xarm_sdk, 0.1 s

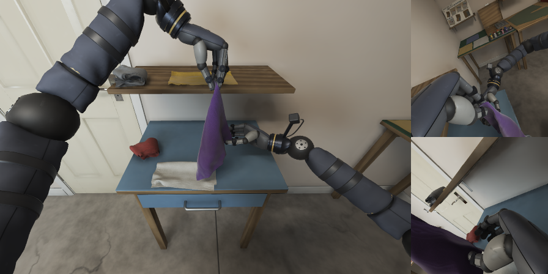R 562 -74 994, -18 97 -14, 98 18 0, 32, tips 15 24 124, 21 70 126, 4 71 125, -12 71 121, -27 73 109. L 528 -26 1191, -18 -17 -97, -18 97 -14, 0, tips 14 -38 125, 21 -51 126, 4 -48 126, -13 -47 122, -27 -49 109. Base. Head 0 38. Camera 137 0 1329, 79 0 -62, 0 -100 0
right.set_servo_cartesian([561.7, -74.4, 994.5, -178.7, -81.7, 99.0])
right.set_gripper_position(281)
right.move_thumb(15.1, 23.6, 124.4)
right.move_index(21.2, 70.0, 125.6)
right.move_middle(4.1, 70.6, 125.2)
right.move_ring(-12.5, 70.9, 121.2)
right.move_little(-27.1, 72.9, 109.2)
left.set_servo_cartesian([527.6, -26.3, 1190.6, -171.8, -11.9, -171.4])
left.set_gripper_position(0)
left.move_thumb(14.2, -38.0, 125.3)
left.move_index(20.9, -50.6, 125.6)
left.move_middle(3.8, -47.9, 125.7)
left.move_ring(-12.7, -47.4, 121.8)
left.move_little(-27.2, -49.2, 108.9)
base.move(0.0, 0.0, 0.0)
head.move(-0.1, 38.0)

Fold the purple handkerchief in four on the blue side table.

right.set_servo_cartesian([560.1, -75.1, 994.3, -178.7, -81.7, 98.9])
right.set_gripper_position(181)
right.move_thumb(15.1, 29.0, 124.4)
right.move_index(21.2, 63.7, 125.6)
right.move_middle(4.1, 66.2, 125.2)
right.move_ring(-12.5, 67.5, 121.2)
right.move_little(-27.1, 69.0, 109.2)
left.set_servo_cartesian([527.5, -26.4, 1190.7, -171.8, -11.9, -171.4])
left.move_thumb(15.8, -54.0, 119.9)
left.move_index(19.9, -41.3, 122.0)
left.move_middle(4.3, -43.5, 123.5)
left.move_ring(-12.7, -47.3, 121.8)
left.move_little(-27.0, -49.6, 108.9)
base.move(0.1, 0.0, 0.0)
head.move(0.0, 38.0)
